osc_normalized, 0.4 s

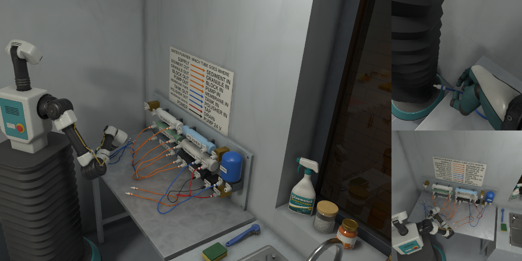R 254 -211 855, -31 8 -95, 26 97 0, 4, tips 18 33 105, 18 60 107, 7 43 73, -10 40 65, -21 39 59. Base. Camera -1247 -1310 1970, 85 29 -44, 34 -94 5

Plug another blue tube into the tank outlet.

[-0.118, 0.070, -0.186, -0.028, -0.078, -0.118, 0.89, 0.000, -0.001, 0.008, 0.003, 0.001, 0.005, 0.000, -0.005, -0.001, 0.000, -0.005, 0.000, -0.006, 0.003, 0.003, 0.000, 0.000, 0.000]
